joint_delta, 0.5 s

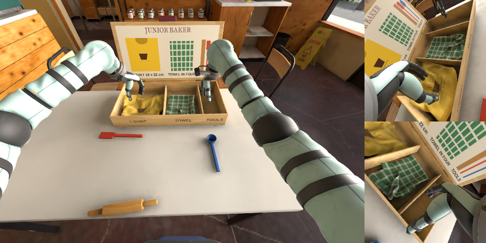R joints 85 16 -16 46 67 -116 53, 685 -106 898, -34 -5 -94, 93 14 -34, 81, tips 13 -9 104, 18 87 105, 3 88 105. L joints 83 50 -50 69 102 -86 28, 673 199 916, -13 7 -99, -85 51 15, 47, tips 13 -9 105, 18 -69 105, 4 -69 106. Torso joints 170. Base. Head 0 36. Camera 198 1 1282, 66 0 -75, 0 -100 0

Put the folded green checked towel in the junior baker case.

R494503503512504491507476t500514501i500488500m500487500 L507479489502460520541479t500489500i500511500m500511500 B500500500 E500500
